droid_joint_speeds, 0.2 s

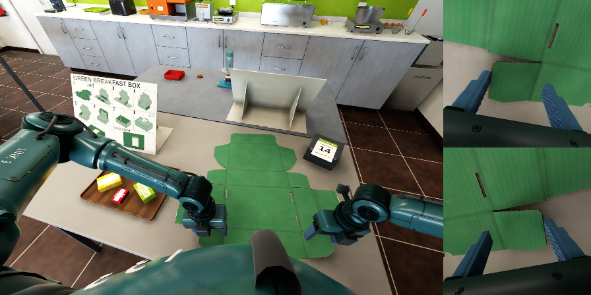R joints 68 58 -104 114 70 -61 51, 356 -226 43, -1 12 -99, 15 -98 -12, 72. L joints 73 36 -114 120 59 -63 102, 305 91 43, 1 -12 -99, 15 -98 12, 71. Torso joints 492. Base. Head 12 45. Camera 108 17 603, 69 15 -71, 21 -98 0

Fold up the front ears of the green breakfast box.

[0.06, 0.15, 0.14, 0.14, 0.30, 0.07, -0.16, 0.36, 0.05, 0.20, 0.13, 0.19, 0.04, 0.20, -0.11, 0.37, -0.001, 0.000, 0.000, 0.00, 0.00, 0.00]
